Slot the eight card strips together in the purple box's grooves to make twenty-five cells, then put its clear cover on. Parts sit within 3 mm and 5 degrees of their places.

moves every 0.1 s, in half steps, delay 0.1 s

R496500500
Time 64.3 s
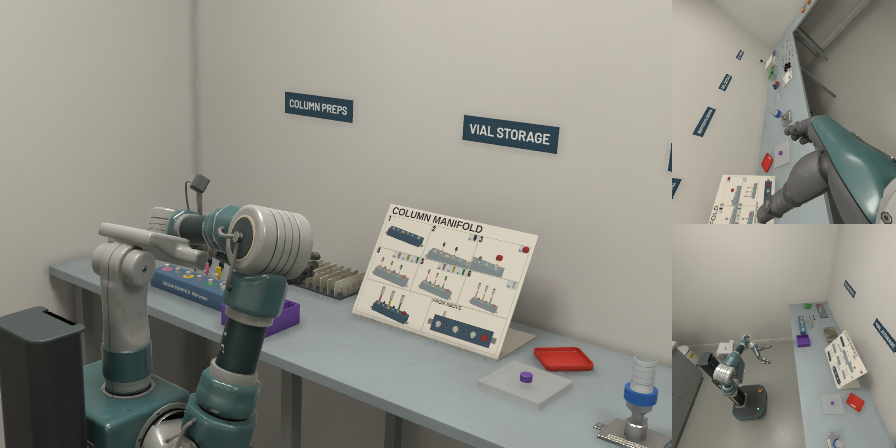C515 R483605613572508569564530429096t515488623i521606624m504606625r487607622l472604602e477582536

Rm500498500
Ri498500500m500481499r500489501l500498501
Ri496500500m500456485r500458494l502476507
Ri495500500m502445462r502437467l506446496
Rm502460457r503451448l507440468
Ri498500500m502484470l505463455
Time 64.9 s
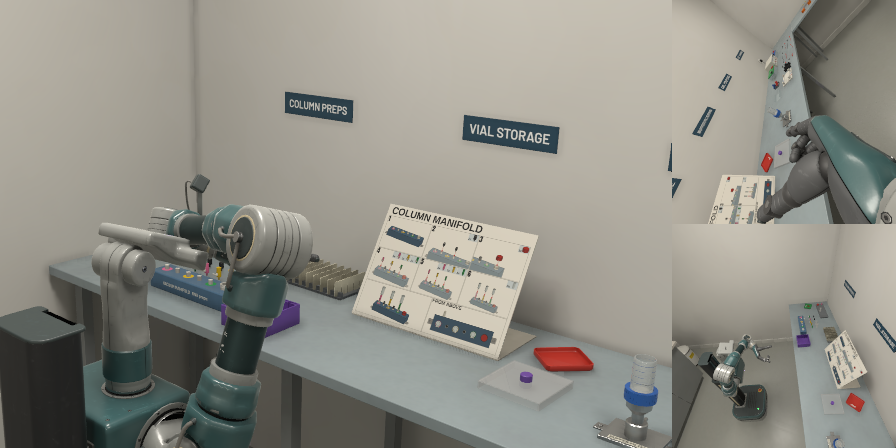C515 R483605613572508569564530429072t515488623i516604624m506545585r490540580l478541586e477582536

Rl501490466
Rm500499494l500500486
Rm500500495r500500495l500501494
R496496500
R496486500e500488500
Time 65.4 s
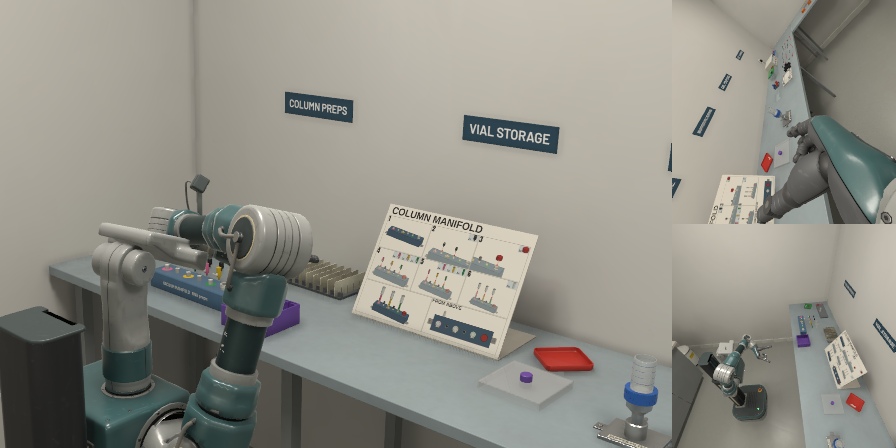C515 R483604613572508569564530429072t515488623i515606624m506544574r490540567l479539560e477582536

R496474500e500474500
R496464500e500462500
R496454500e500458498
R498448500e500458498
R498450498e500458498
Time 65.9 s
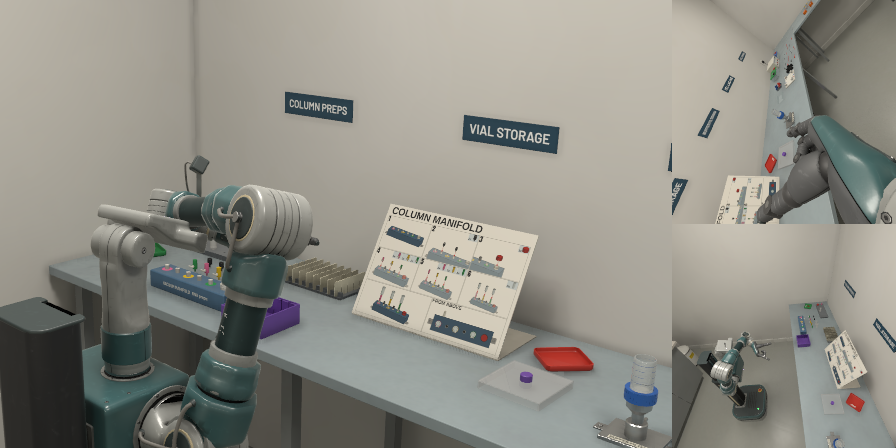C515 R483594613572508569564530429072t515488623i515606624m506544574r490540566l479539560e477572536

R496456500e500458500
R496458500e500458500
R496458500e500458500
R496458500e500458500
R496458500e500458500
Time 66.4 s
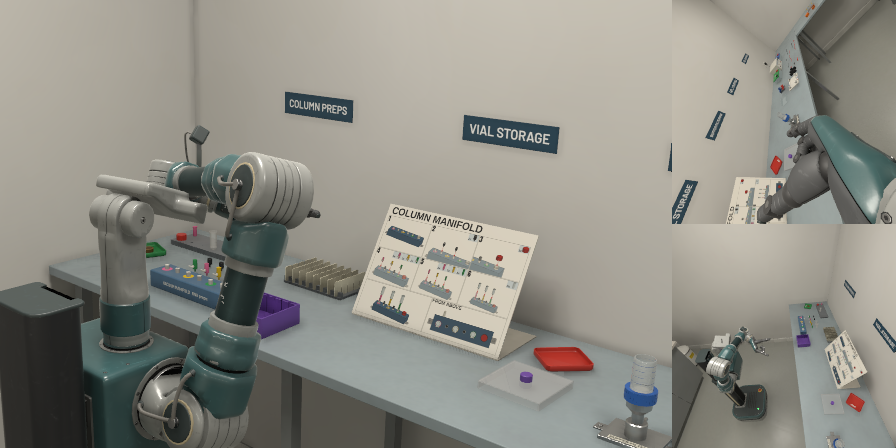C515 R483581613572508569564530429072t515488623i515606624m506544574r490540566l479539560e477561536

R496458500e500458500
R496458500e500458500
R496458500e500458500
R496458500e500458500
R496458500e500458500
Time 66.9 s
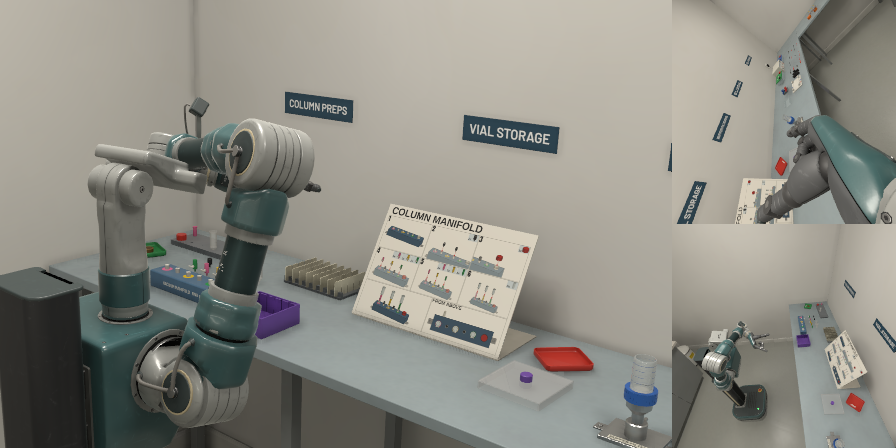C515 R483571613572508569564530429072t515488623i515606624m506544574r490540566l479539560e477549536

R496460500e500458500
R496462500e500458502
R496470500e502458504
R496482500e502474504
hold
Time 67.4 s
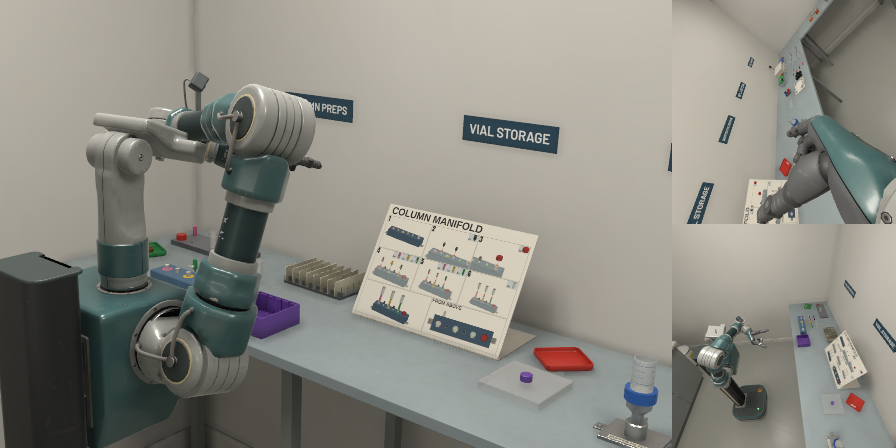C515 R483562613572508569564530429072t515488623i515606624m506544574r490540566l479539560e477539536

hold
hold
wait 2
B500501500
B502504502
B506510504
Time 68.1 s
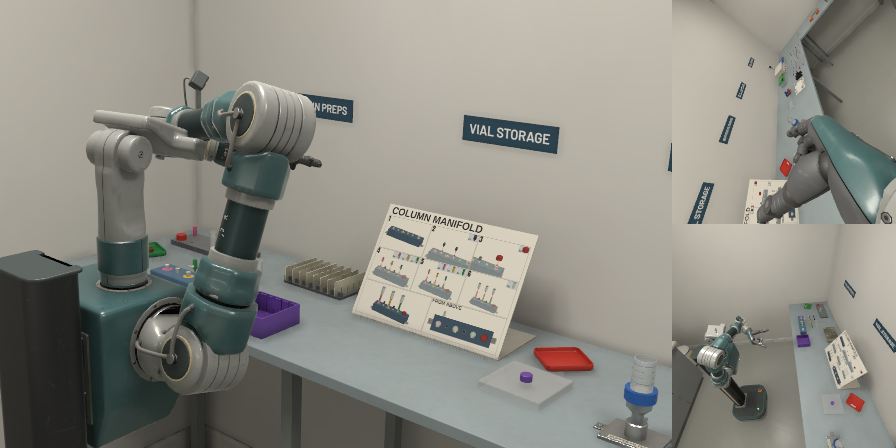C515 R483562613572508569564530429072t515488623i515606624m506544574r490540566l479539560e477539537

B510516506
B513522508
B515527510
B518532512
B521537514
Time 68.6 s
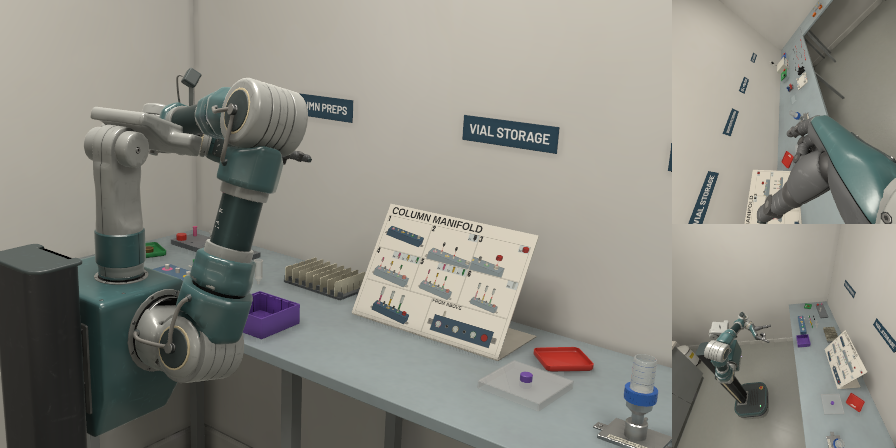C515 R476562627570508571566530431072t515488623i515606624m506544574r490540566l479539560e471539553

B523542516
B526546518
B528549519
R496500500 B530553520
B531556521
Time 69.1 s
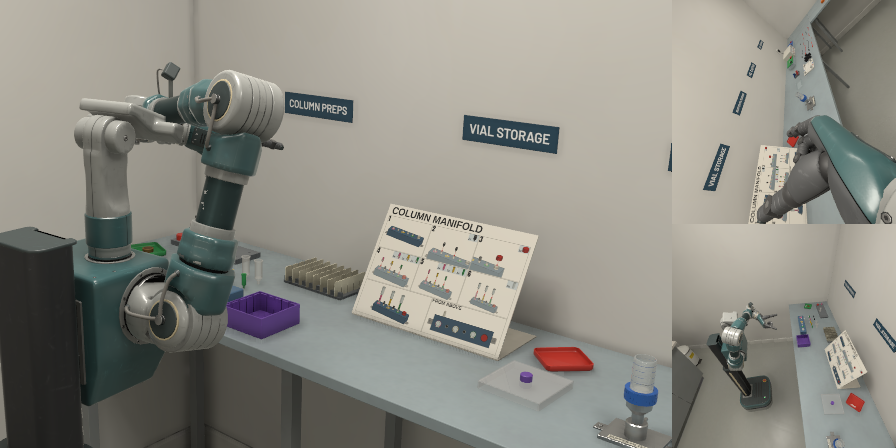C515 R460562657565508575571530436072t515488623i515606624m506544574r490540566l479539560e460539584

B532559523
B533561524
B534563524
B535563524
B536564524
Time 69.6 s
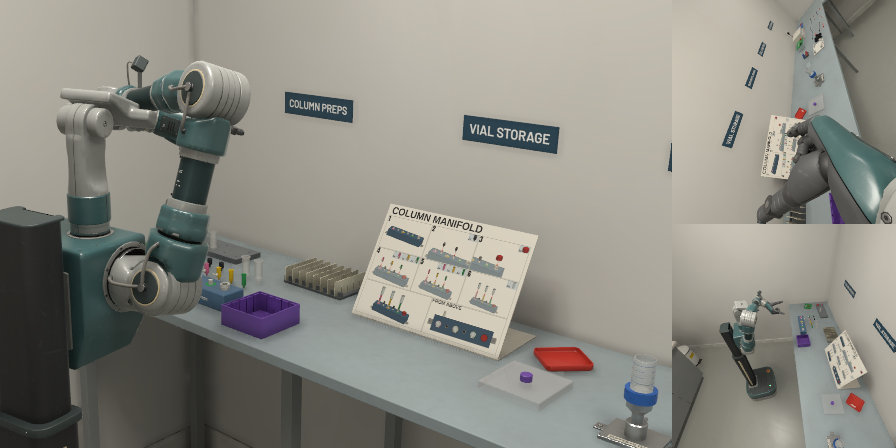C515 R435562695558508581576530442072t515488623i515606624m506544574r490540566l479539560e441539623

B536564524
B535563524
B534562524
B533560523
B532558522
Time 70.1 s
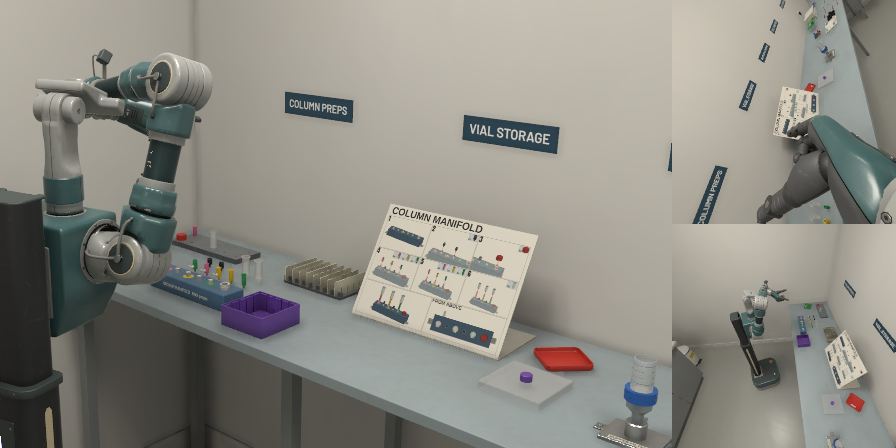C515 R406562733551508586581530449072t515488623i515606624m506544574r490540566l479539560e419539661

B531555521
B529552520
B527549519
B525545517
B523541515
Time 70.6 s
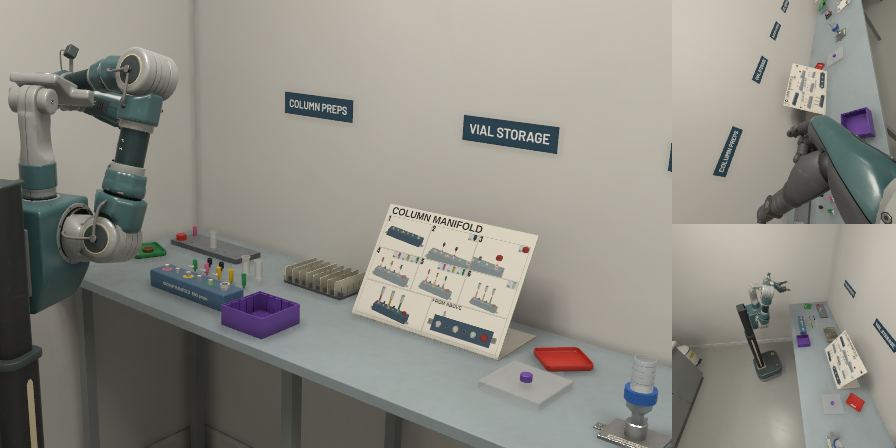C515 R378562762544508589585530456072t515488623i515606624m506544574r490540566l479539560e398539690

B520536513
B517530512
B514525510
B512520508
B509514505
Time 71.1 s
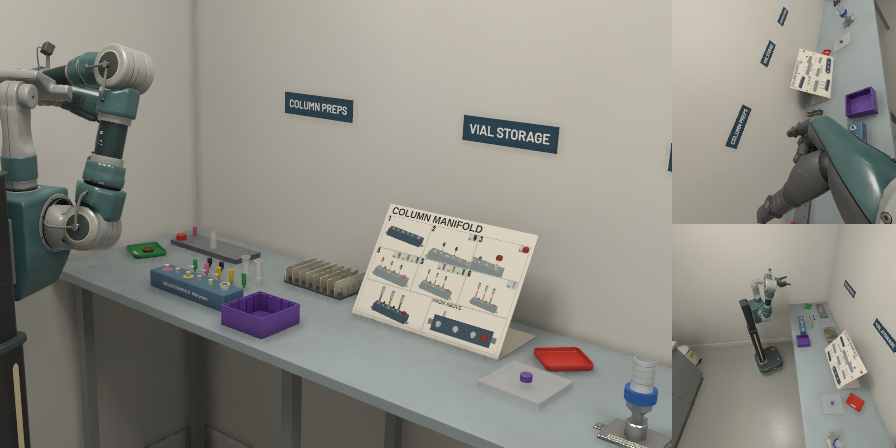C515 R361562778540508591587530460072t515488623i515606624m506544574r490540566l479539560e385539706

B505508503
hold
hold
hold
hold
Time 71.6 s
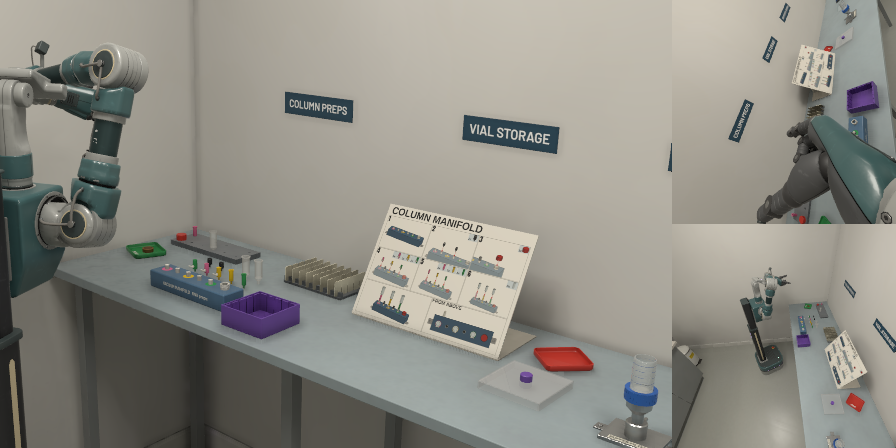C515 R358562781539507592587530460072t515488623i515606624m506544574r490540566l479539560e383539708

hold
hold
hold
hold
R510510501496500502500t500503501i500497501
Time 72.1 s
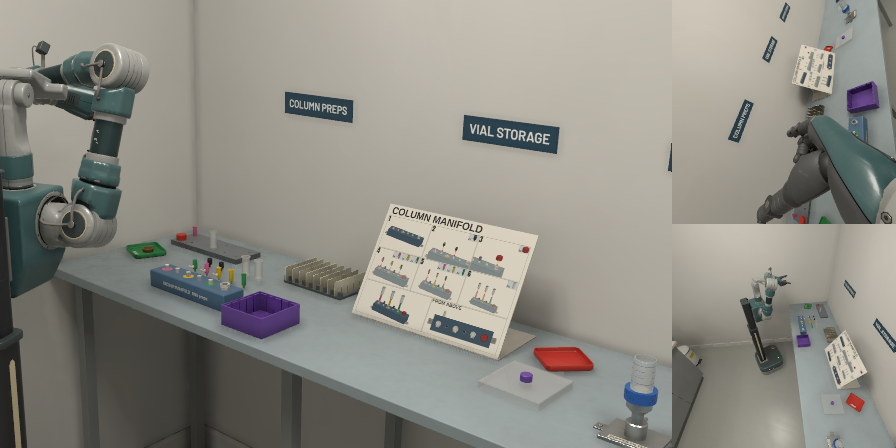C515 R358562781539508592587530460072t515488623i515606624m506544574r490540566l479539560e383539708

R527522509492500503500t500509502i500492502
R551538517487502505500t500511501i500489501
R568552521483502504500t500512500i500487500
R582564526479502506500t500510500i500489500
R590570529477502508500t500511500i500488500
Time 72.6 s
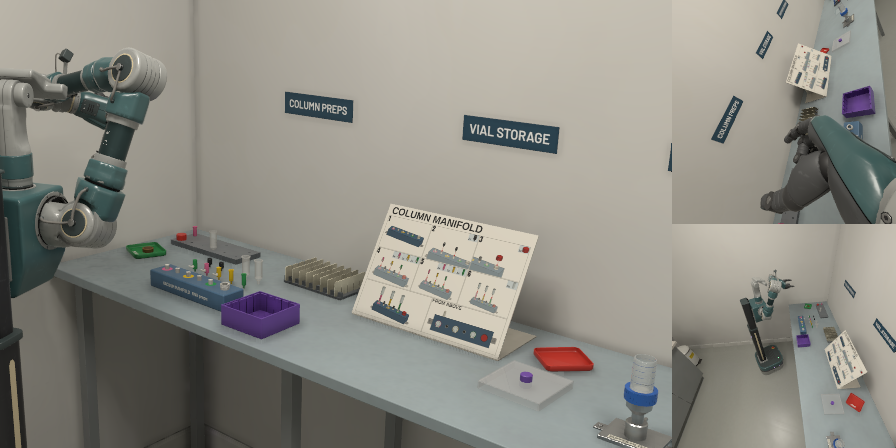C515 R374574786540521589585528456049t515503624i515589625m506544574r490540566l479539560e396544712

R594572529475502510500t500513500i500487500e575536512
R594572529475502510500t500511500i500488500e572540507
R592572529475502508500t500510500i500488500e567544509
R592572529475502508500t500509500i500488500e565548509
R593572531475502510500t500509500i500488500e560548508
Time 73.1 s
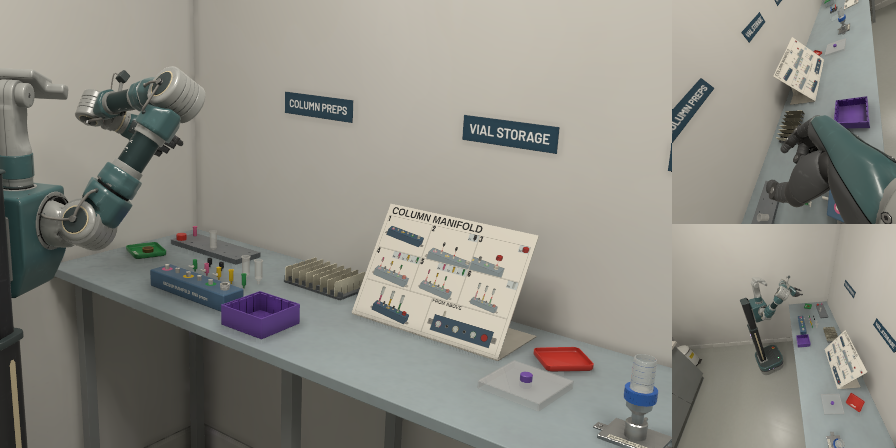C515 R400595794538545581582524448022t515519625i516570626m506544574r490540566l479539560e415555715

R593572531475504510500t500510500i500490500
R594572529477502508500t500511500i500494500
R593572531477502508500t500504499i500494499
R595572532475502508500t501515495i503483494m500500498r500501498l500500498
R593572531475502508500t500504500i500499500m500500501r500501500l501500500
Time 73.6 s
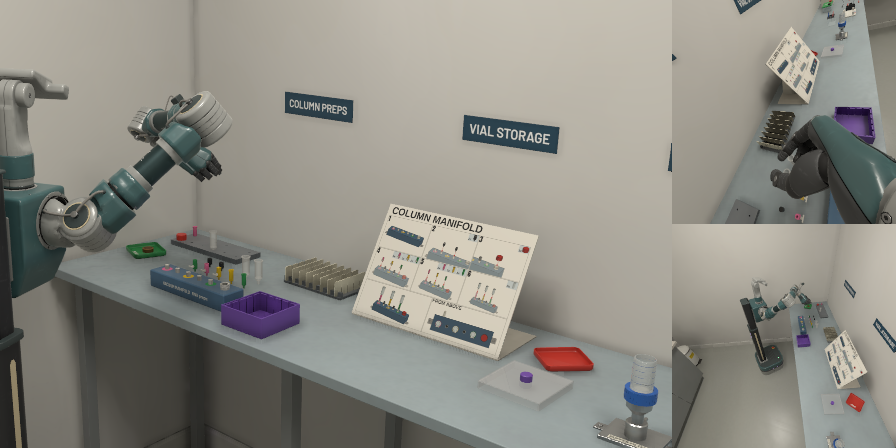C515 R426617803535566567579518441001t516533623i517554624m506544573r490540566l478539559e428568718

R593572531477502508500t500507499i500496499m500499500r500500499l500500499e532554521
R593572531477502508500t501513495i502490495m500500497r500500497l500501498e531562527
R595574532475502508500t500498501i500504501m500500501r500500501l500500501e531570531
R593572533477502508500t499495502i498509502m500500502l500500501e521566536
R593574533477502508500m500500502r500500502e512568541
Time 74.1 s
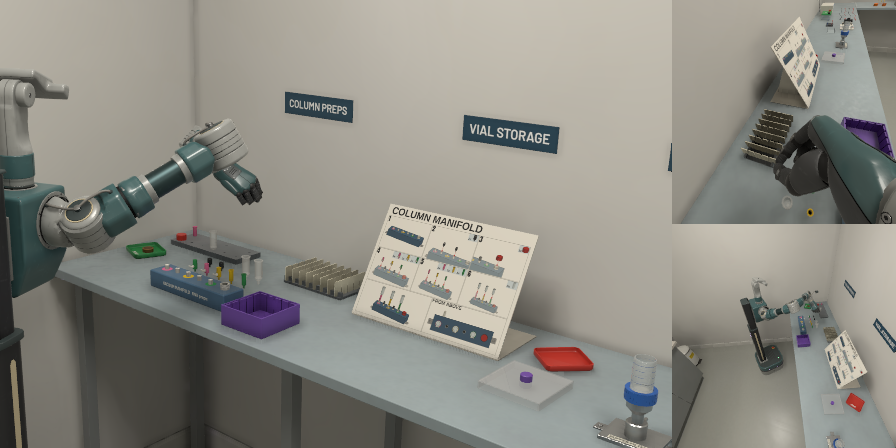C515 R453638811530582549577510437000t515537624i517556624m506543574r490540566l479539559e436585725

R591572533477502508500i499504501e501562550
R591574533477502508500t500499500e490560559
R587572533477502508500e482568564
R572576527481502506500e478574564
R554576519487502505500
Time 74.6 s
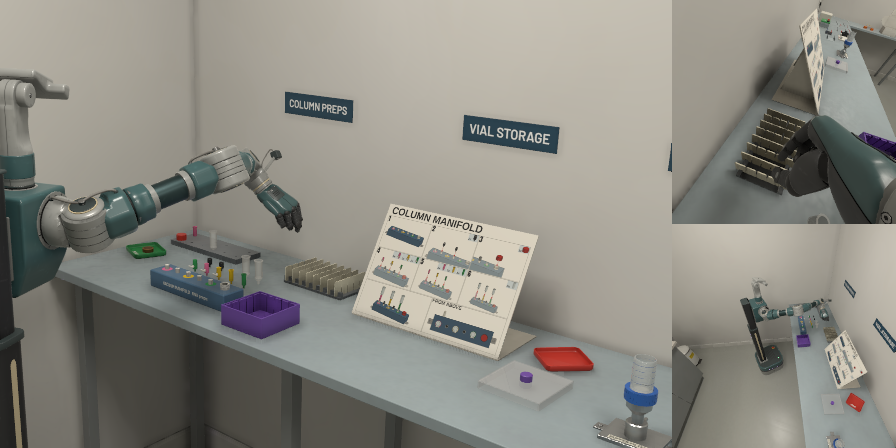C515 R477659819524593529575502434002t515535624i516559625m506544574r490540566l478539559e433602740

R529560511494500501500
R510540505498500500500
R498518502
R496504500500500500500
R496498500
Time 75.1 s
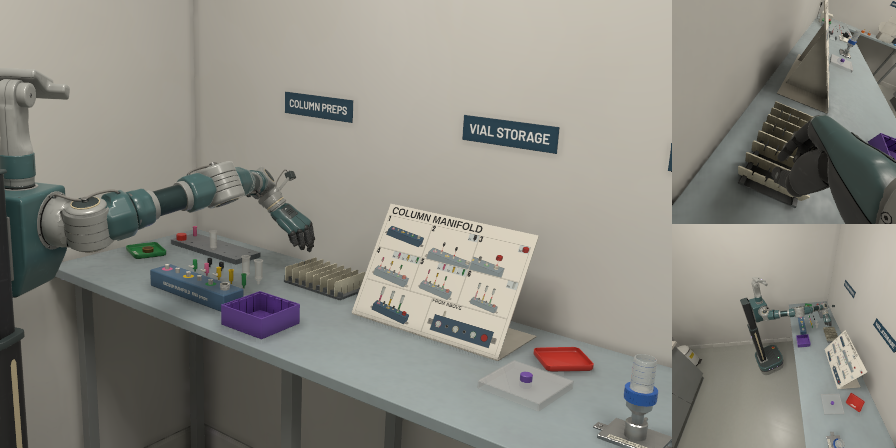C515 R482670820523594526575500434002t515535624i516559625m506544574r490540566l478539559e431609745

hold
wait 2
R494496497
hold
R494496497
R496496498
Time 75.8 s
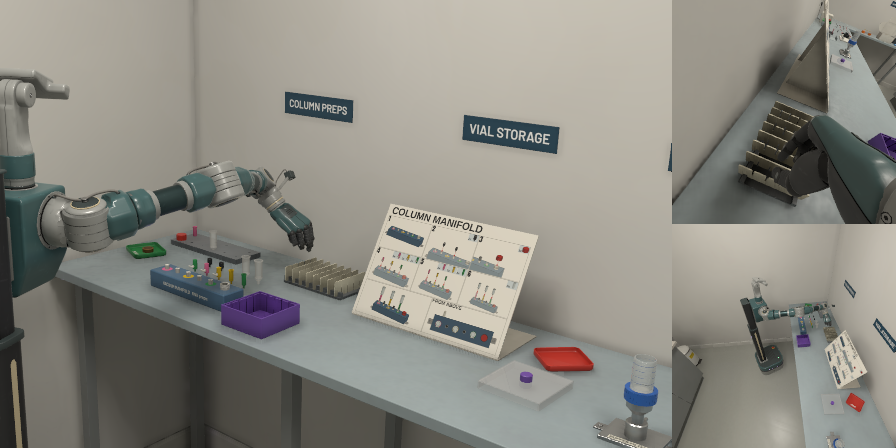C515 R481669820523594526575500434002t515535624i516559625m506544574r490540566l478539559e431609745

hold
hold
hold
Re502518500
Re506530497
R498500496e508536497
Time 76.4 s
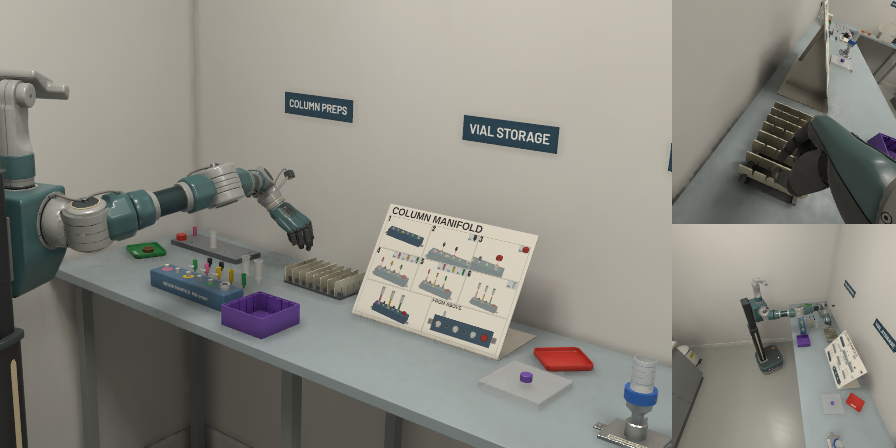C515 R481669820523594526575500434002t515535624i516559625m506544574r490540566l478539559e432612745

R498500496e504528496
Re502526498
Re502530500
hold
hold
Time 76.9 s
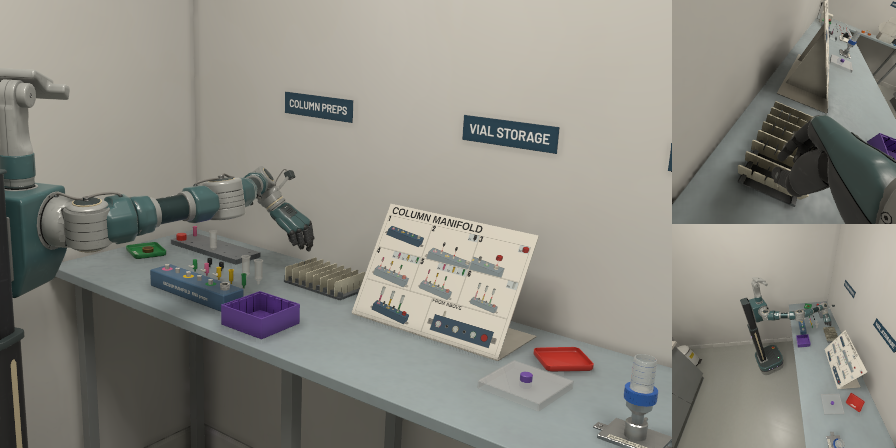C515 R482669820523594526575500434002t515535624i516559625m506544574r490540566l478539559e433618743

hold
hold
R490510501
R485524505
R485536507500498500500
R488542503
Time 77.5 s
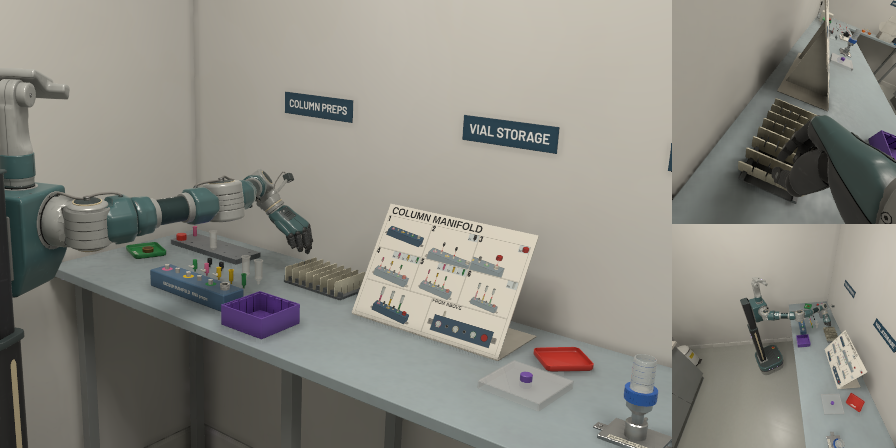C515 R480673821523594526575500434002t515535624i516559625m506544574r490540566l478539559e432620744

R490538499
R494528497
R496514498
hold
hold
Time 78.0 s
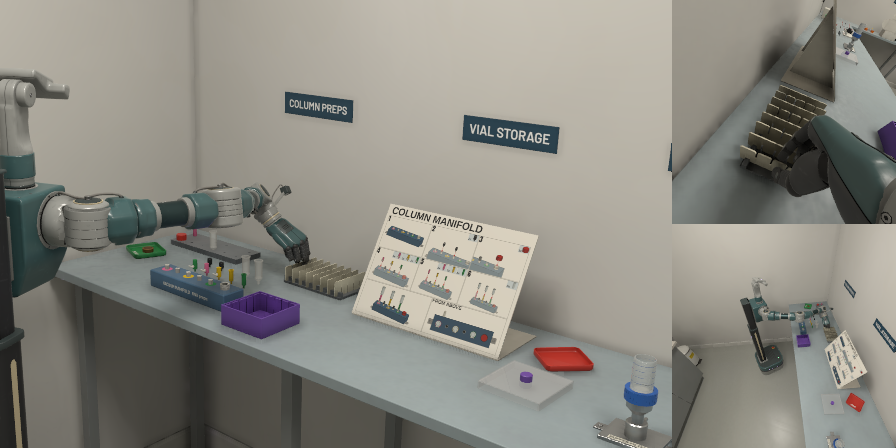C515 R479681822522594526576500434002t515535624i516559625m506544574r490540566l478539559e432623745

Rt500502500i500498500
Rt500504500i500496500
Rt500504500i500496500
Rt500504500i501495500
Rt500504500i501495500
Rt500504500i501495500
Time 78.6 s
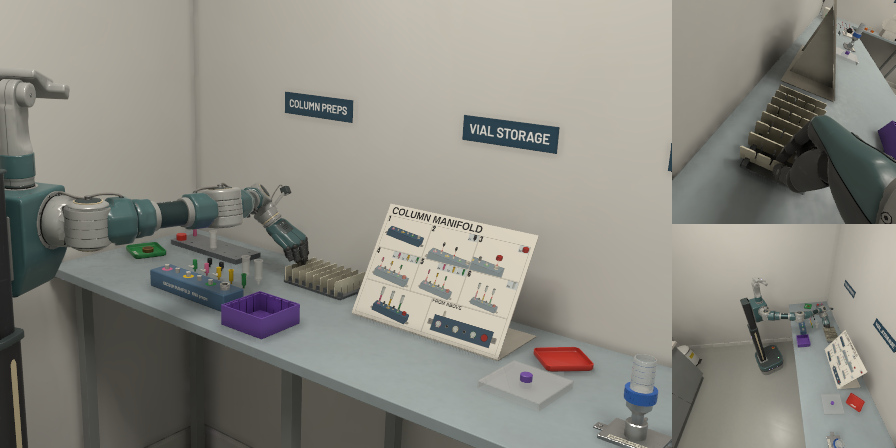C515 R479681822522594526576500434000t515539624i516554626m506544574r490540566l478539559e432623745

Rt500502499i500497499
Rt501505498i501494497m500500497r500500498l501500498
Ri501495498r500500497
Ri501498499m500500497l501500497
R498494500i500499499m500500497r500500497
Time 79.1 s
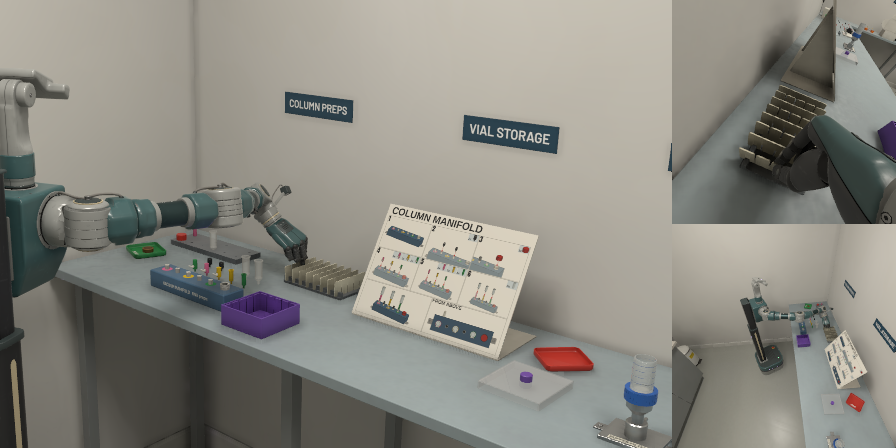C515 R479681821522594526575500434000t515538625i517551625m506544571r490540563l479539557e432623745

R498482500i500499499m500500497r500500497l500500498
R496464500
R496442498i500499499m500500497r500501498l500501498
R497428492500498500500
R493424471500486500500
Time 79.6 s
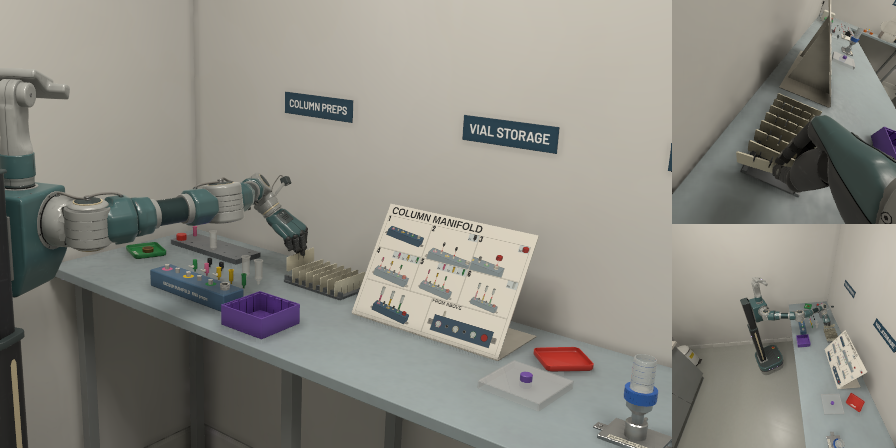C515 R479670821522594526576500435000t515538625i517551625m506544567r491541560l479540554e433618744

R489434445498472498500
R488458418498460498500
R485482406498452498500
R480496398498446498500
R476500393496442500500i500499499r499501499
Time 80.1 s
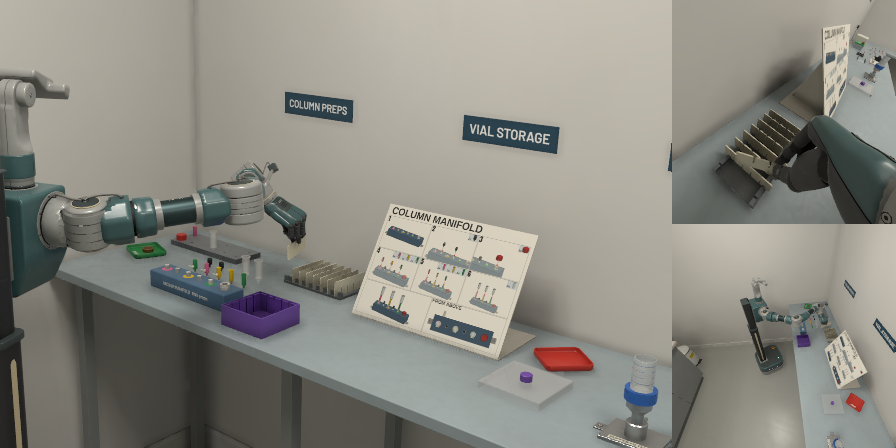C515 R475661800513594531595497468000t515538625i517551625m506544566r491541560l479540554e450613710

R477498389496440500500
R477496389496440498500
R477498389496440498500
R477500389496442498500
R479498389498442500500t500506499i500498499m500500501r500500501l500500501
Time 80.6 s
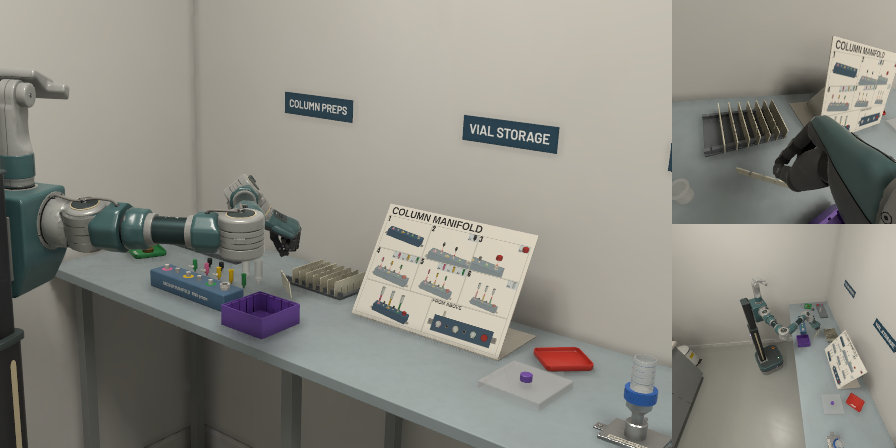C515 R468661768496595530596495528000t515539624i517549625m506544566r490542559l479540554e449621667

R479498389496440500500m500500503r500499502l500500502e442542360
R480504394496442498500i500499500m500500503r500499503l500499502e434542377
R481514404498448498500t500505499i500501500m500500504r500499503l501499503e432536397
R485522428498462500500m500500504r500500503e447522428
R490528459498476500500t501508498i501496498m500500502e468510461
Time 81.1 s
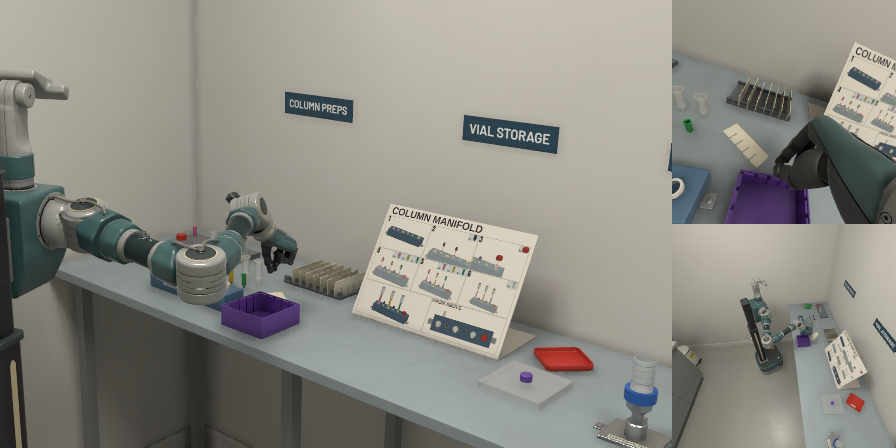C515 R463663744485596525576495565000t514539625i517551625m506543571r490541563l479539557e433630636

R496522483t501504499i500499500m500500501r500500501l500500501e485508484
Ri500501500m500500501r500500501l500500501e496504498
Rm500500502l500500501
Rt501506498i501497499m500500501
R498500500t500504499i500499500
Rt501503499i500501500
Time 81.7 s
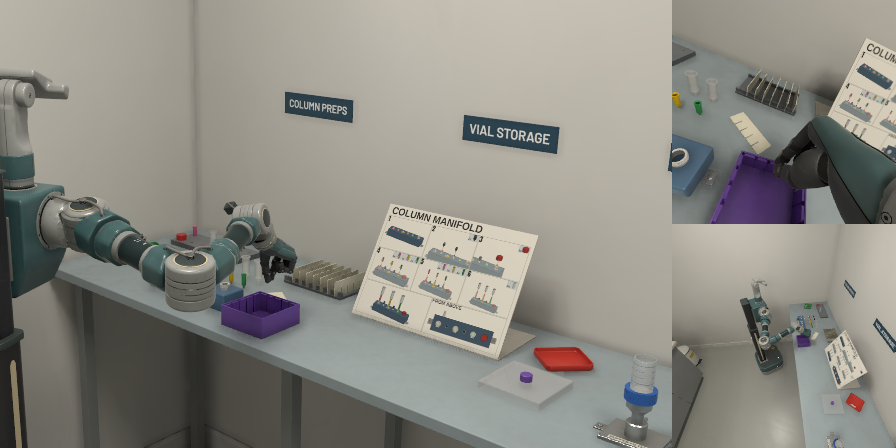C515 R463666742484596523573496568000t514540625i517551626m506543573r490541565l478539559e431631635

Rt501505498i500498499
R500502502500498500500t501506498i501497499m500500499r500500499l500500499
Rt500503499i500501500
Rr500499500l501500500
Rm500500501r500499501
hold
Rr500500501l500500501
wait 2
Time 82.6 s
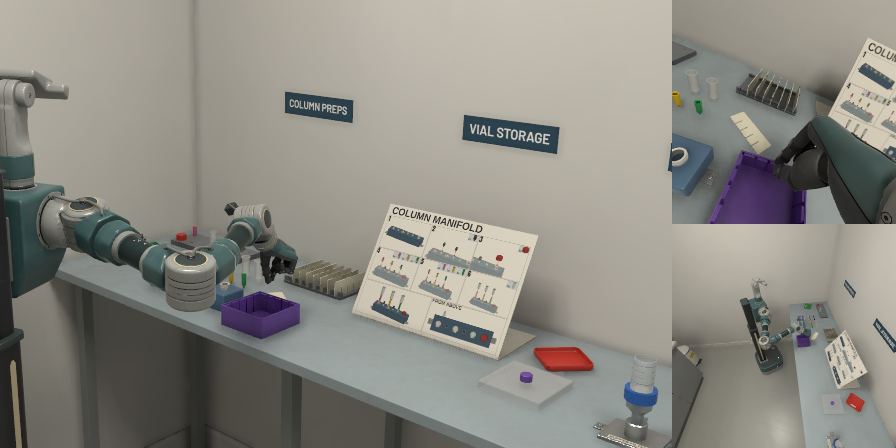C515 R463666742484596523572496569000t514539625i518550625m506543574r490540566l479539559e431631635

hold
hold
hold
Ri500502500
Rt500503499
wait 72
Ri500502500
hold
hold
hold
hold
hold
hold
hold
Rt500503499
hold
hold
hold
hold
hold
hold
hold
hold
hold
Rl500500499
hold
Rt500496501i499512503
Rt500481503i498525504
Rt500462502i498544501l501500501
Rt501456497i499540497m500500501
Rt501468495l500500501
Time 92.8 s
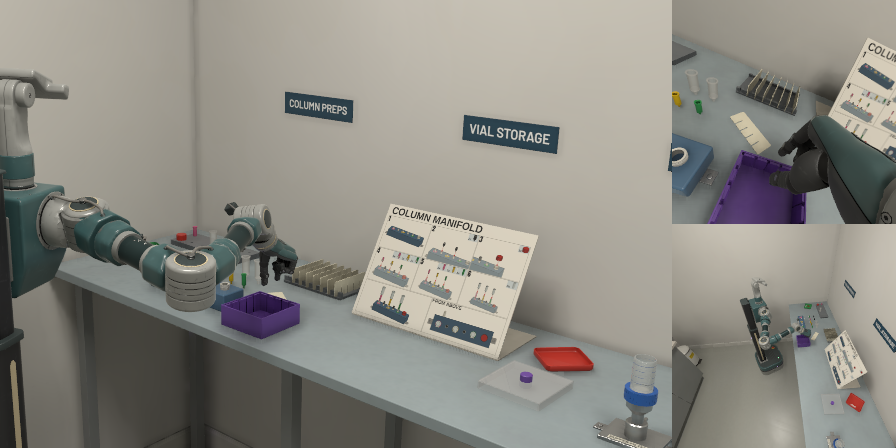C515 R463666742484596523572496569037t514511628i516584629m506544574r490540566l479539559e431631635

Rt501483496i500516496
Rt500493498
hold
hold
B499499500
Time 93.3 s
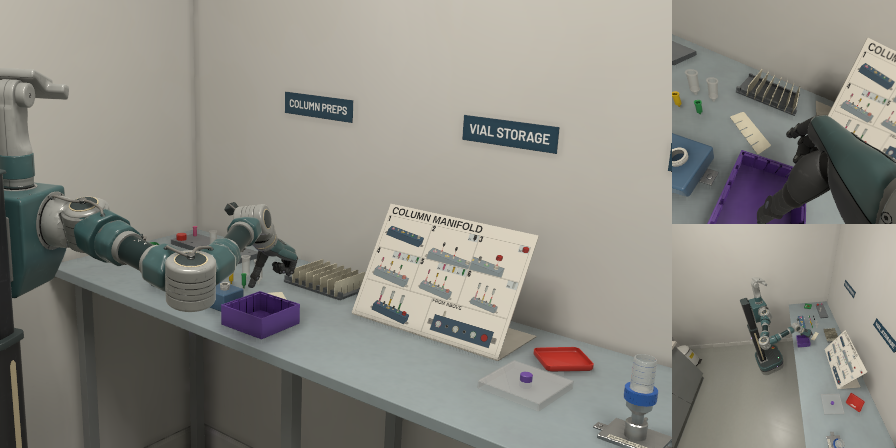C515 R463666742484596523572496569072t515487623i516605624m506543574r490540566l478539560e431631635

Rt500501500i499501499 B492494497
B480485493
Ri500501499 B468476489
B459469487
B455467485
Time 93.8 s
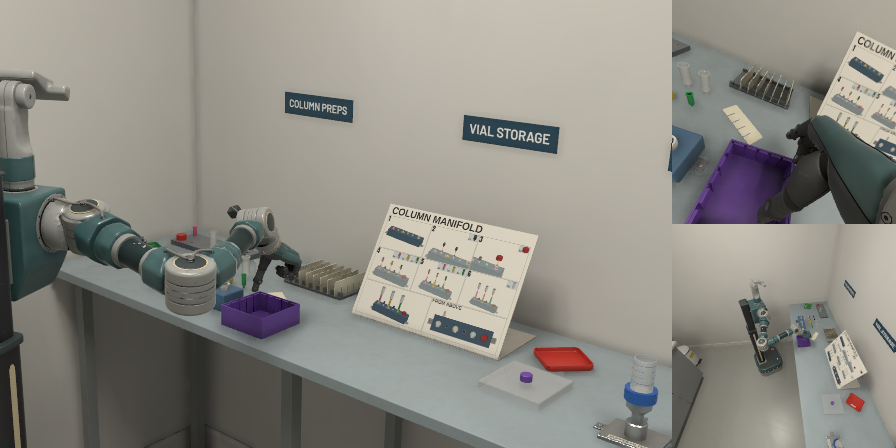C515 R468667728484596523574496567070t515488623i515601625m506543574r490540566l478539560e435631617

B456468486
B462472488
B472479491
B485488494
hold
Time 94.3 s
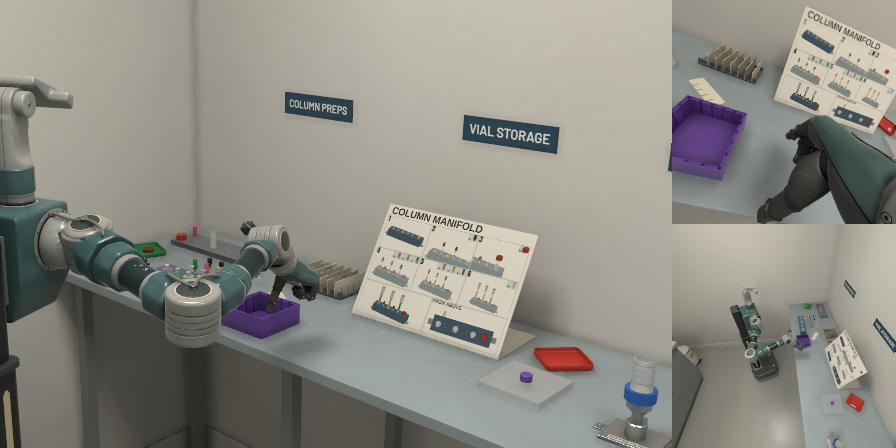C515 R478666696485596525577495564069t515488623i515601625m506543574r490540566l478539560e440631591

hold
hold
hold
hold
hold
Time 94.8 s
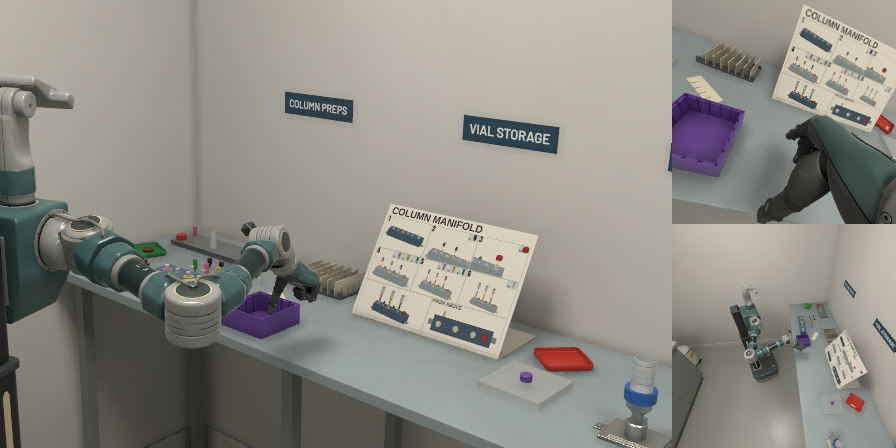C515 R478666698485596524577496564069t515488623i515601625m506543574r490540566l478539560e439631592

hold
hold
hold
hold
R498500504t500502501i500501500
R494500518498502500500t500512502i500495500
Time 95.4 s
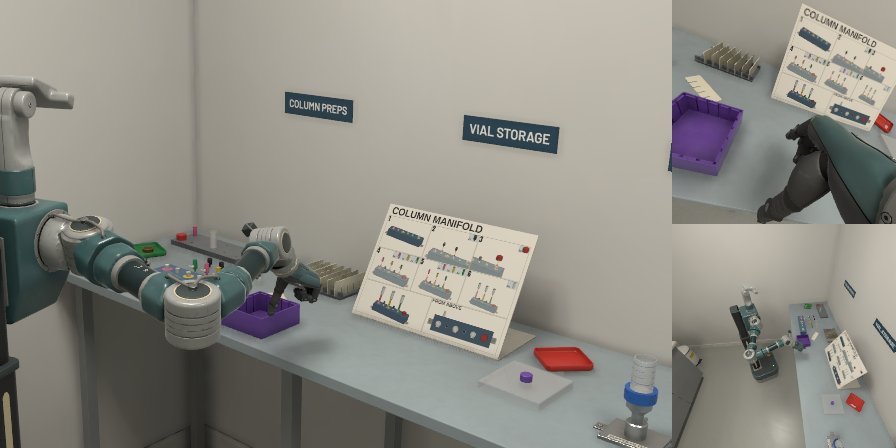C515 R478666697485596524577496564069t515488623i515601625m506543574r490540566l478539560e440631592

R490500537496506500500t500516501i500489500
R488502561494510497500t500513498i500489497
R484504579492512497500t500509493i500489490
R481504587492514497500t500510487i500488483
R481502587492514497500t501511491i500494495
